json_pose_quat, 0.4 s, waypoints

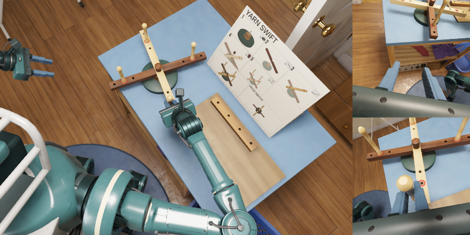R 430 -259 159, 55 48 -68, 65 -76 0, 13. L 447 218 157, 37 -64 -67, -87 -49 -1, 45. Base. Camera 68 -382 1074, 32 9 -94, 27 -96 0
{"right": {"position": [0.430, -0.259, 0.159], "rotation": [0.138, -0.860, -0.319, -0.374], "gripper": 0.013}, "left": {"position": [0.447, 0.218, 0.157], "rotation": [0.201, 0.788, -0.461, 0.355], "gripper": 0.045}, "base": [0.000, 0.000, 0.000]}

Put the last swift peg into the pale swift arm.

{"right": {"position": [0.432, -0.225, 0.160], "rotation": [0.162, -0.840, -0.363, -0.369], "gripper": 0.000}, "left": {"rotation": [0.202, 0.788, -0.461, 0.355]}}
